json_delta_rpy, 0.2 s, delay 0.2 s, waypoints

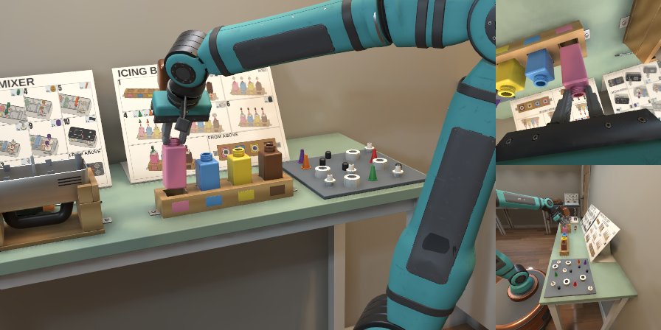R 549 100 161, 56 -17 -81, 39 91 9, 25. Camera -494 848 506, 70 -64 -31, -68 -73 -4

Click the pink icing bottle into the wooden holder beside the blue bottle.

{"arm": {"position": {"x": 0.5, "y": -1.9, "z": -9.1}, "rotation": {"roll": 0.2, "pitch": -0.1, "yaw": 0.0}, "grip": 0.00}}
